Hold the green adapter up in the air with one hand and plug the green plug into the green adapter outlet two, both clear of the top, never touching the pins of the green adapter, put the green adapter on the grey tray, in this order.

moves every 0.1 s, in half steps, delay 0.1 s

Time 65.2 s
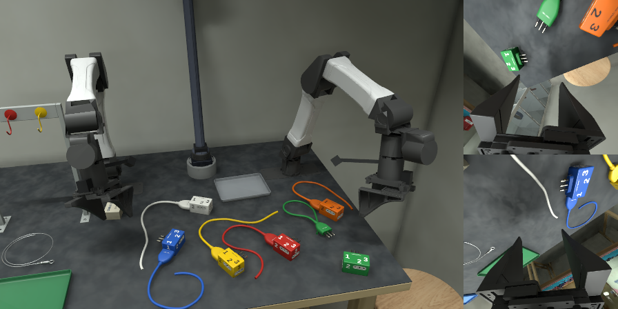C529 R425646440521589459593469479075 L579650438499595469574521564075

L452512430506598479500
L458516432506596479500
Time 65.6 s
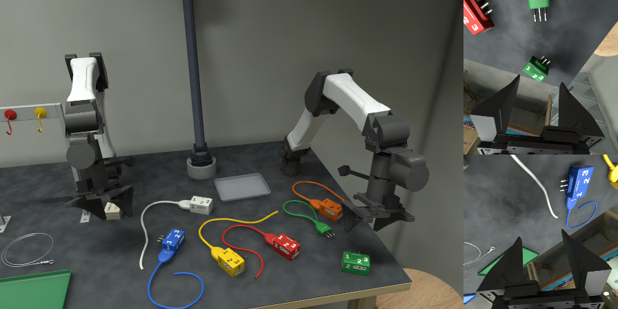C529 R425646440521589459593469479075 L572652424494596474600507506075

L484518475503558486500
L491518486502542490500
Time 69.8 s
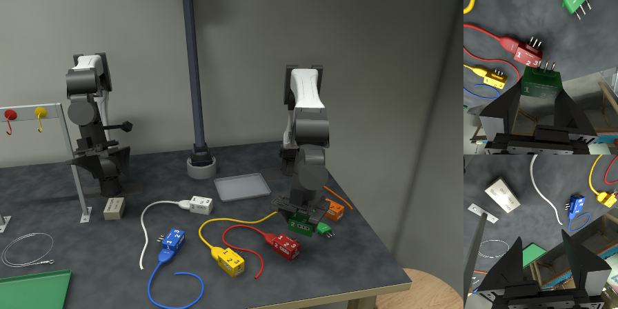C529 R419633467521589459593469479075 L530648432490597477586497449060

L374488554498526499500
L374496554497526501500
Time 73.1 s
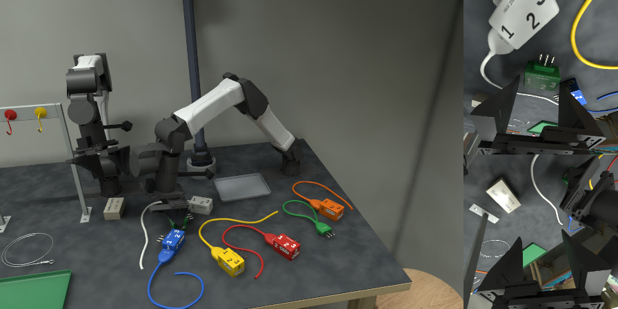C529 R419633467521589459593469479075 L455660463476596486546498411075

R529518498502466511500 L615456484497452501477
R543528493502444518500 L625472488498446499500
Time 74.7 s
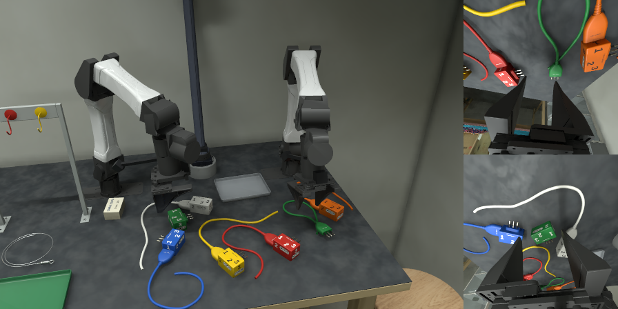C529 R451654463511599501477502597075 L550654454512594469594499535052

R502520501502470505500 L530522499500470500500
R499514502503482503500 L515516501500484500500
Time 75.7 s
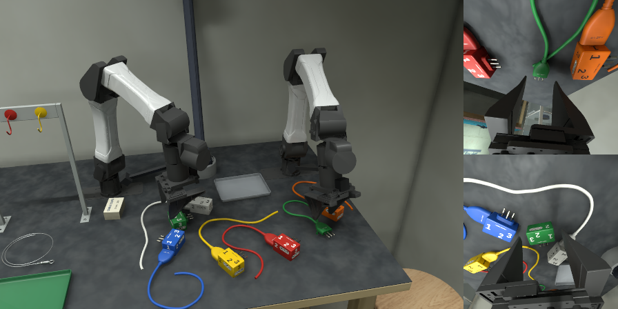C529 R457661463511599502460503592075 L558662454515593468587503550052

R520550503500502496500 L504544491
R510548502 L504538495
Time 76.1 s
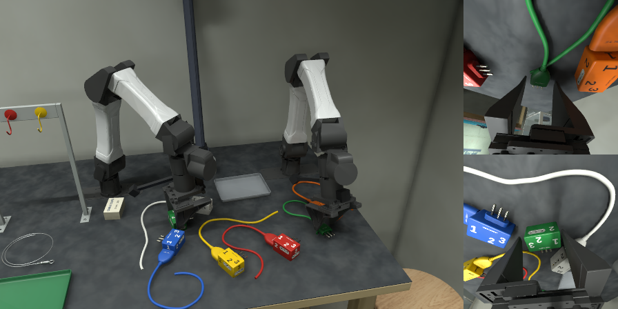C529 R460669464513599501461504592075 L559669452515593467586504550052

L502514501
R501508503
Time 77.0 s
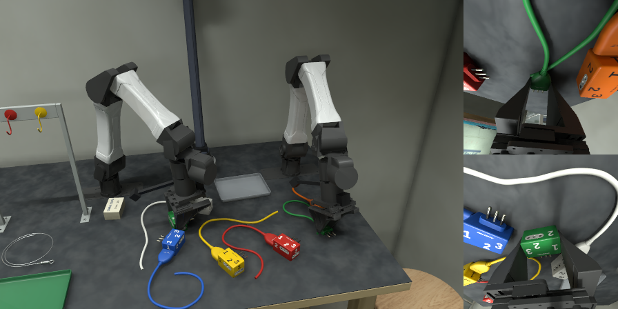C529 R460671464513599501461504592060 L559671452515593466586504550034

hold
R501504503
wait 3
L501504503502500501510
L501504503502500501509
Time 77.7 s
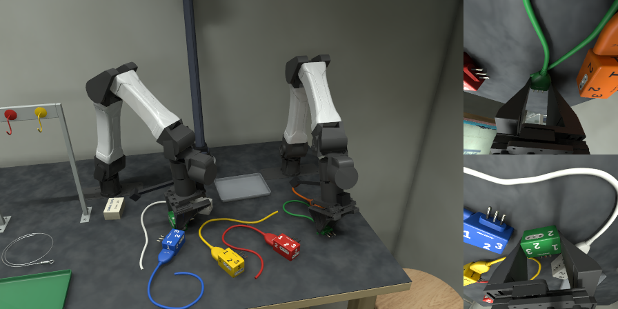C529 R460671464513599501461504592060 L559671452515593466586504550038

hold
hold
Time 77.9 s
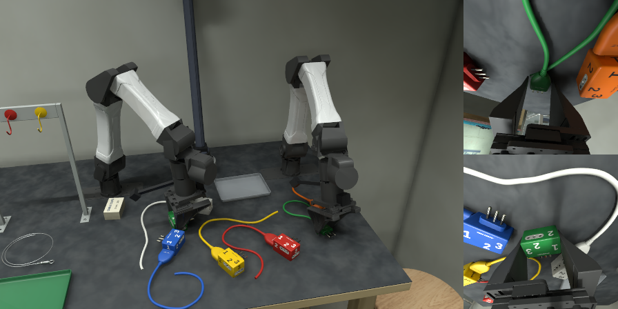C529 R460671464513599501461504592060 L559671452515593467586504550043

L498502506
L493498508500500500500
L493498508
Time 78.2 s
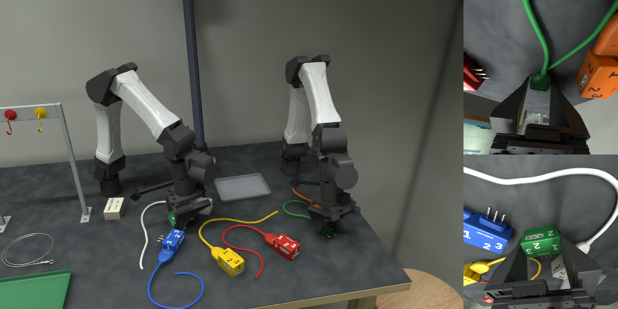C529 R460671464513599501461504592060 L558671452515593467587504550043

hold
hold
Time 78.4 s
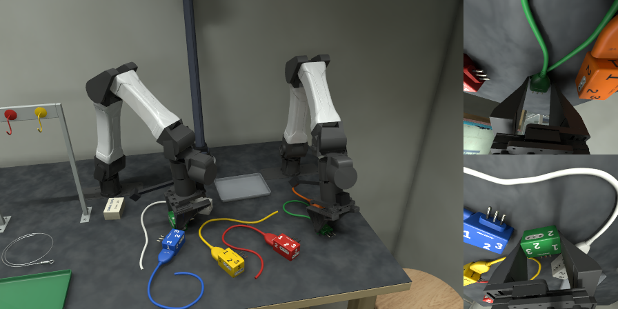C529 R460671464513599501461504592060 L558671453515593467586504550043

L499498504
hold
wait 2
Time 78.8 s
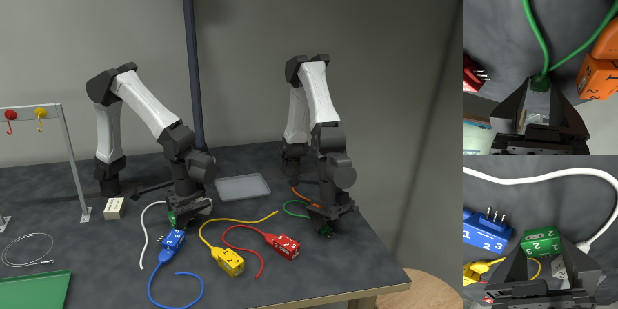C529 R460671464513599501461504592060 L558670453515593466586504550043

L499498504501500498460
L499498504501500498460
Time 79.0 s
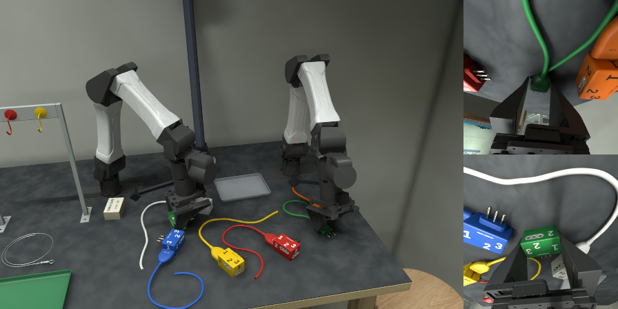C529 R460671464513599501461504592060 L558670453515593467587504550034

L499498502500500500465
hold
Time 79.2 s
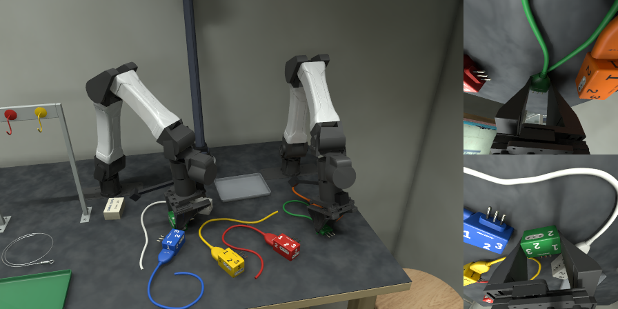C529 R460671464513599501461504592060 L558671453515593467587504550034

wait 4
R501482503 L497472503
R505456504501504498500 L492444505497500501500
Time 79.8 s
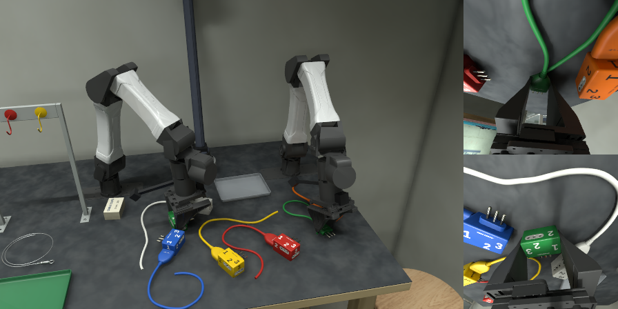C529 R460670464512599501461504592060 L558669453515593467587504550034

R516418498504514491500 L476412512490500505500
R527392491504528478500 L456396520479498509500
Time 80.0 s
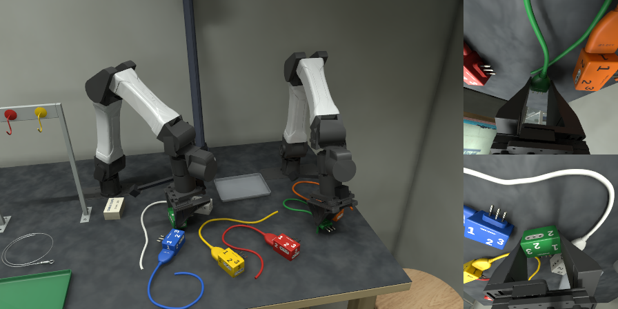C529 R460664464514599502464503593060 L556662454514592465586506550034

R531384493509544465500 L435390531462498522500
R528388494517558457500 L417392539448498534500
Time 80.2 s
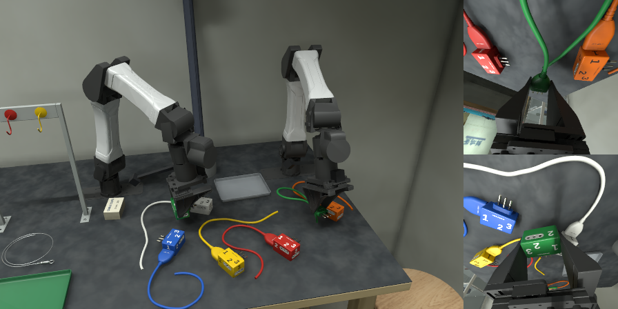C529 R464653463525597502477504597060 L550651456509588454585516549034

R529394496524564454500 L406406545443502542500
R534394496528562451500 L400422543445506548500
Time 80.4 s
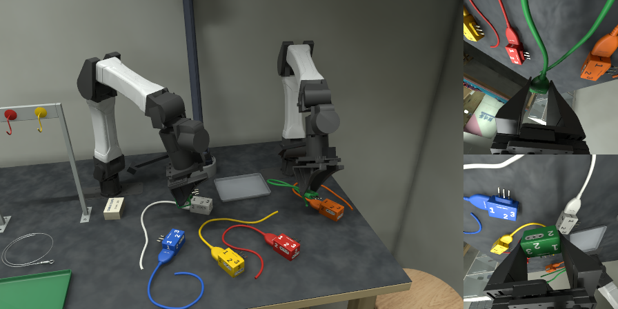C529 R467643462540592502500498600060 L541640460498578437582538544034

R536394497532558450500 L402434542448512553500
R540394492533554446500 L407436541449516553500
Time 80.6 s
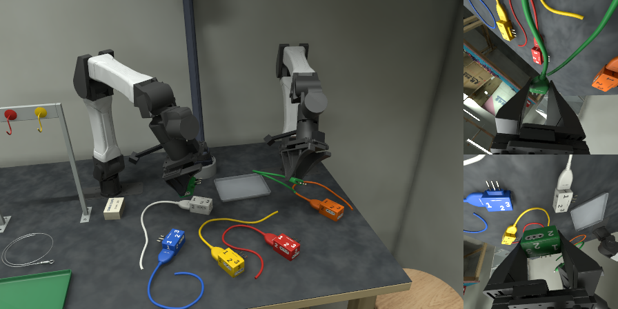C529 R470634462554584502519486597060 L531634464484564425575558533034

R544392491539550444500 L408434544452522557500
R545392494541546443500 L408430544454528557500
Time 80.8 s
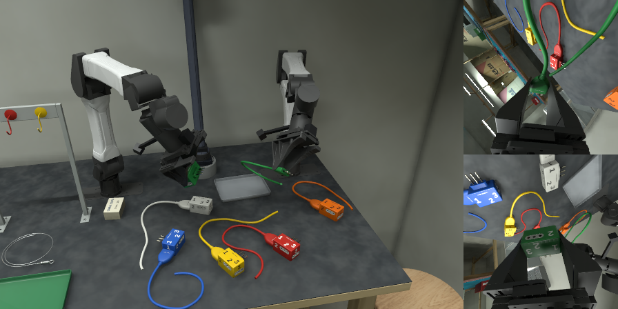C529 R474624461568573501532469590060 L522627469468546417564575517034

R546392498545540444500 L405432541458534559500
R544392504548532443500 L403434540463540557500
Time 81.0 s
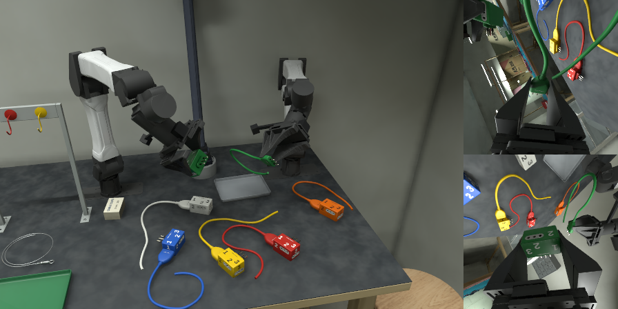C529 R478615460580560500537450578060 L513621472453526416549587499034

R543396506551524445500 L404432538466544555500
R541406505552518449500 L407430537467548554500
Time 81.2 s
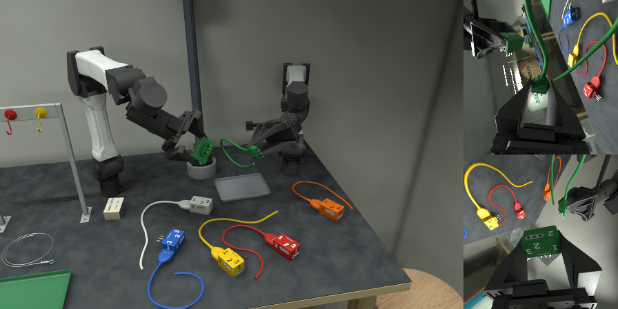C529 R482605461590544501533430564060 L504615476438507422531594483034

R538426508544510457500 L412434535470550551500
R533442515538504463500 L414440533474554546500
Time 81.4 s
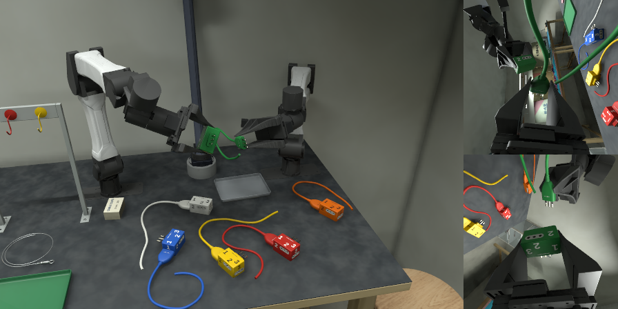C529 R487598461595530503525417550060 L495609478427487433511595470034

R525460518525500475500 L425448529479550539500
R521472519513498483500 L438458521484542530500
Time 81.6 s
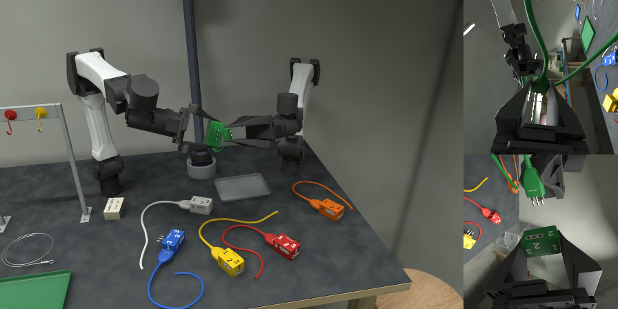C529 R489595462597522505518410540060 L488603481420472448492592462034

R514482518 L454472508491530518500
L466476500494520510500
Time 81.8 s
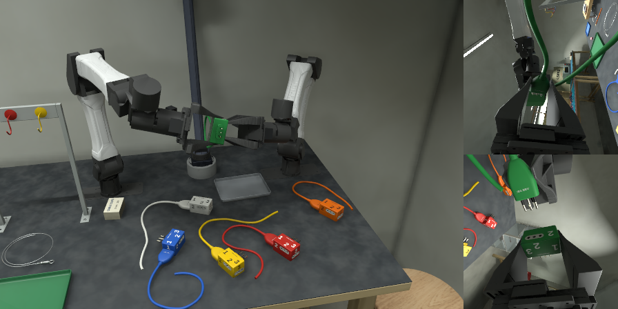C529 R491594464598519506516409538060 L483601481417465458482590460034

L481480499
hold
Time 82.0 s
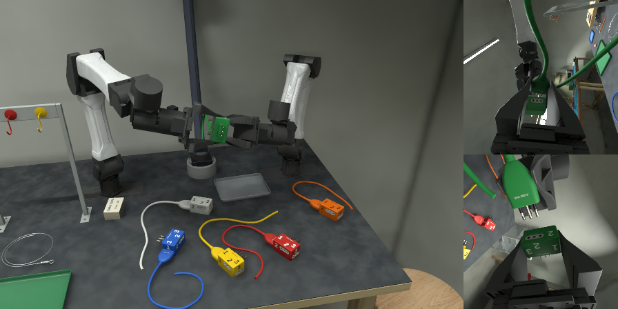C529 R491594464598519506516409538060 L481599481416463461479589460034

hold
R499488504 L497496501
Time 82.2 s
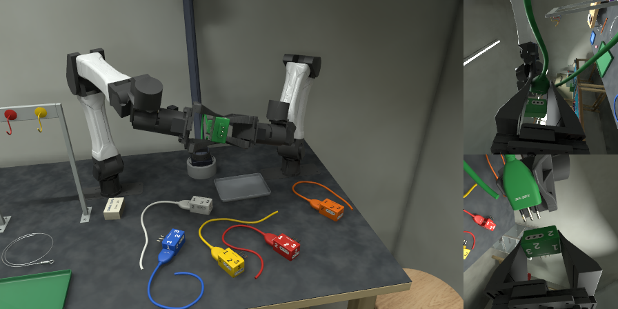C529 R491594464598519506516409538060 L481599481416463461479589460034

hold
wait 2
R496488509496500494500 L502494494500500504500
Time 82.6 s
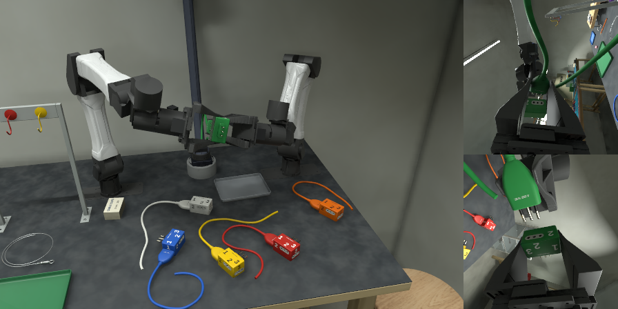C529 R491594464598519506516409538060 L480599481416463461479589460034

R494490515495500492500 L505492487502498507500
R494492517 L506492485502500507500
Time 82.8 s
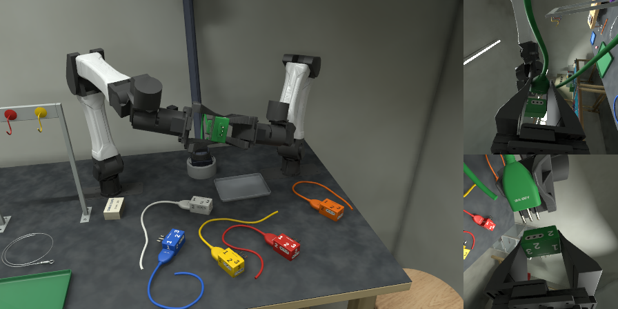C529 R491594465598518506514409539060 L481600480416462460478589461034

R495492513496500494500 L506490485
R496492509 L504490489500500504500
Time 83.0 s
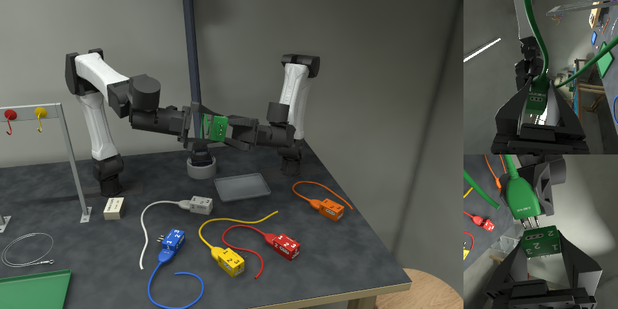C529 R490594466598517506513409539060 L481599478417461460477589461034

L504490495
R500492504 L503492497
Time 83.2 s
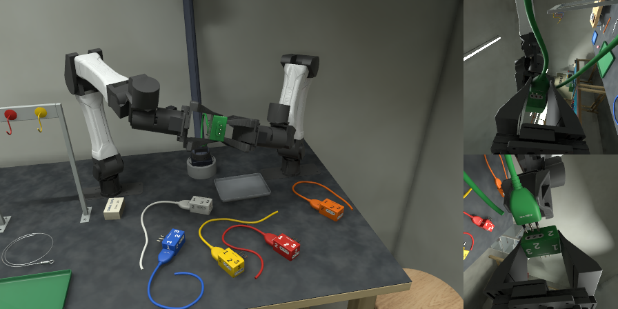C529 R490594466598517506513409539060 L482599478417461460476589462034

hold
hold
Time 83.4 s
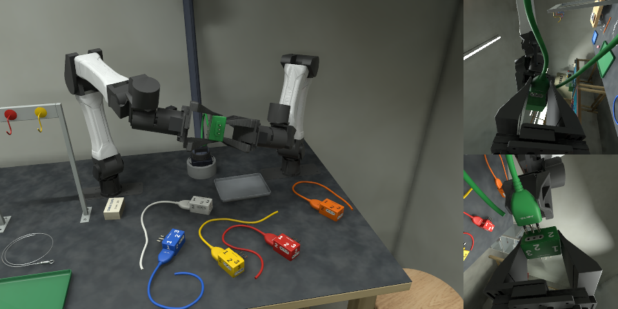C529 R490594467598517506513409539060 L481599478417461460476589462034

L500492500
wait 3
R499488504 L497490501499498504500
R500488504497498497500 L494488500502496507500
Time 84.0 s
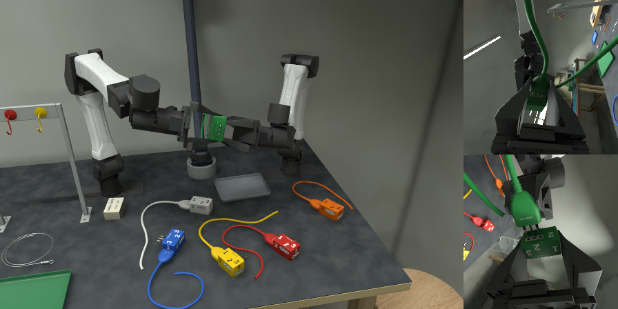C529 R490594467598517506513409539060 L481599478417461460476589462034

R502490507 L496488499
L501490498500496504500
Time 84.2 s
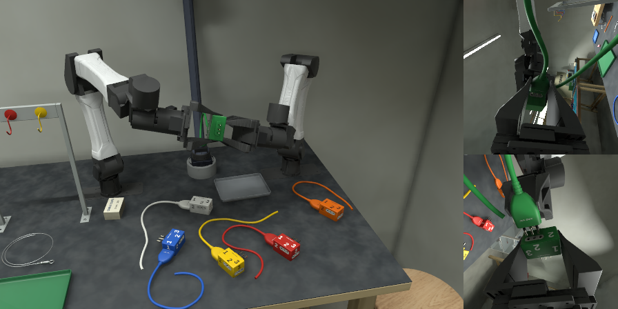C529 R490594467598516506513409540060 L481599478419460458475589463034

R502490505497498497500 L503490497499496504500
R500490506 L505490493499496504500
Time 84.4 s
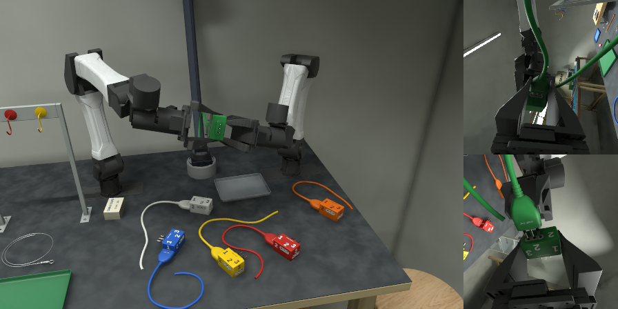C529 R490594467598516506513409540060 L481598477419459457475589463034

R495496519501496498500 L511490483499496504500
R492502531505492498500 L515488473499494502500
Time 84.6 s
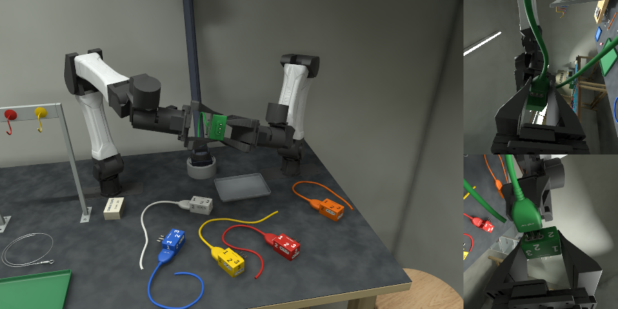C529 R490594468598516507512409540060 L481598477420459456475589462034

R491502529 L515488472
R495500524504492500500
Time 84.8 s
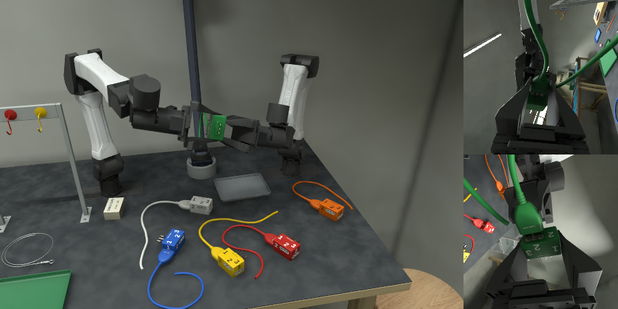C529 R490595469599516507512409539060 L481599477418460459476589462034

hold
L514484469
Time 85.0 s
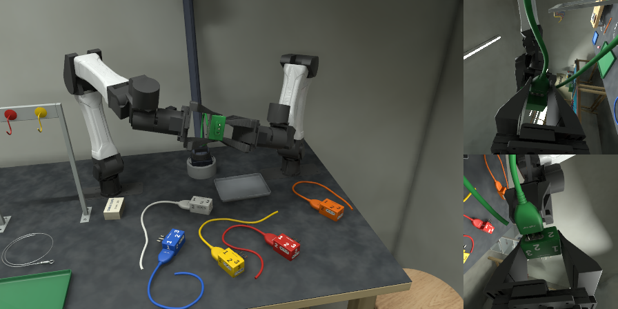C529 R490595469599515507511409539060 L481599477417461460476589462034

hold
R495498524
R494500528506490502500 L517482466501484509500
